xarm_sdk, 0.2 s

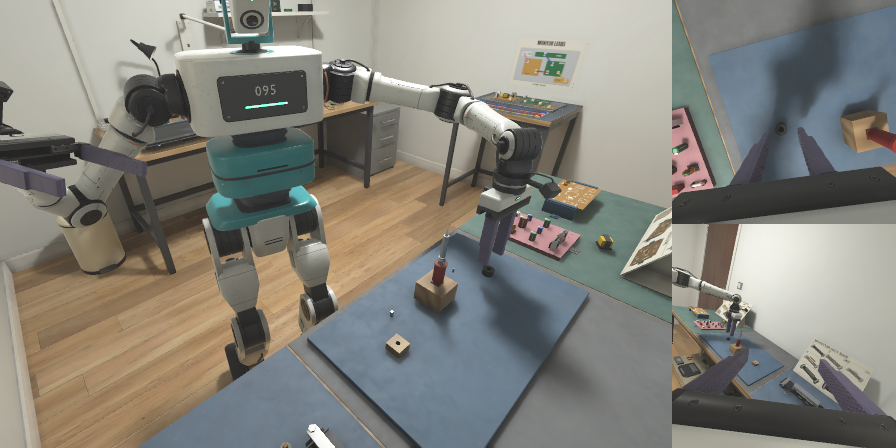R 380 -324 355, 68 72 -15, 73 -64 22, 128. L 540 382 75, 3 -1 -100, 17 -99 1, 50. Base. Camera 950 -226 560, -76 38 -53, 45 89 -1
right.set_servo_cartesian([380.2, -323.7, 354.8, 123.4, -74.6, 104.3])
right.set_gripper_position(850)
left.set_servo_cartesian([540.2, 382.3, 75.0, 179.3, -1.7, 9.7])
left.set_gripper_position(333)
base.move(0.0, 0.0, 0.0)

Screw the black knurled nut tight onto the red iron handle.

right.set_servo_cartesian([380.0, -323.7, 355.0, 123.3, -74.6, 104.5])
left.set_servo_cartesian([541.4, 388.2, 72.0, 179.9, 0.2, 10.7])
